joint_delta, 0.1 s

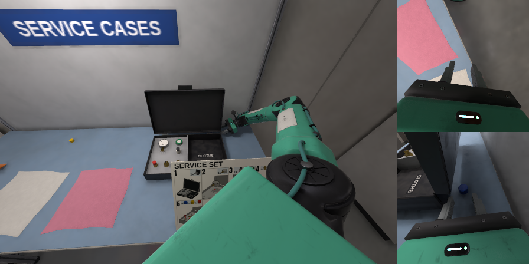R joints 70 69 -122 51 14 71 -130, 550 -606 27, 46 77 -44, 86 -52 0, 44. L joints 112 61 -120 109 -83 77 -119, 545 357 211, 1 0 -100, -30 95 0, 40. Torso joints 720. Base. Head -40 43. Camera 118 -55 666, 56 -47 -68, -64 -76 0

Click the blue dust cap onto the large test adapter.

R501498502504499493501500 B500500500
